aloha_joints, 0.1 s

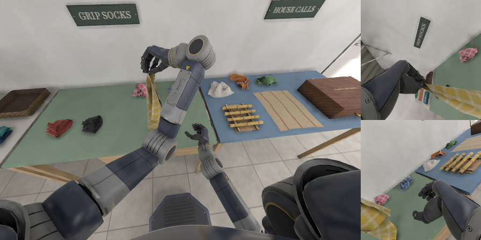R joints -11 -24 -10 117 -44 -30 118, 450 -107 957, 71 58 -41, 63 -78 -1, 44, tips 15 17 125, 21 76 125, 4 77 126, -12 77 121, -28 79 109. L joints -40 68 -2 64 -74 -106 18, 571 55 1229, 12 65 -75, -84 -34 -43, 0, tips 12 -46 123, 21 -50 126, 4 -52 126, -13 -47 122, -28 -49 109. Torso joints 638. Base. Camera 107 -10 1492, 61 -7 -79, -12 -99 0
[-0.699, 1.190, -0.043, 1.115, -1.292, -1.842, 0.309, 0.00, 0.012, -0.046, 0.123, 0.021, -0.050, 0.126, 0.004, -0.052, 0.126, -0.013, -0.047, 0.122, -0.028, -0.049, 0.109, -0.188, -0.414, -0.168, 2.037, -0.765, -0.518, 2.059, 0.46, 0.015, 0.017, 0.125, 0.021, 0.076, 0.125, 0.004, 0.077, 0.126, -0.012, 0.077, 0.121, -0.028, 0.079, 0.109, 0.638, 0.000, 0.000, 0.000]

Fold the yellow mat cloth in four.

[-0.729, 1.247, -0.025, 0.994, -1.324, -1.875, 0.400, 0.00, 0.019, -0.075, 0.108, 0.019, -0.030, 0.116, 0.005, -0.041, 0.121, -0.013, -0.047, 0.122, -0.028, -0.049, 0.109, -0.075, -0.402, -0.381, 2.015, -1.062, -0.679, 2.303, 0.46, 0.015, 0.017, 0.124, 0.021, 0.076, 0.126, 0.004, 0.076, 0.125, -0.013, 0.076, 0.122, -0.027, 0.079, 0.109, 0.638, 0.000, 0.000, 0.000]
